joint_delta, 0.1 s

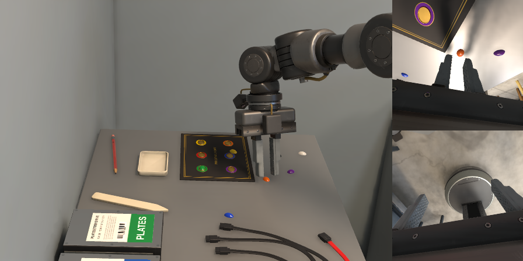R joints 143 -11 -130 98 -32 45 -156, 456 34 64, 0 0 -100, 0 -100 0, 110. L joints -49 146 -29 61 -20 78 -38, 441 675 25, -29 -13 -95, 42 -91 0, 21. Torso joints 526. Camera -678 673 629, 90 12 -43, 15 -99 4

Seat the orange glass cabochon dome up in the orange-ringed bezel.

L495498503495500503502500
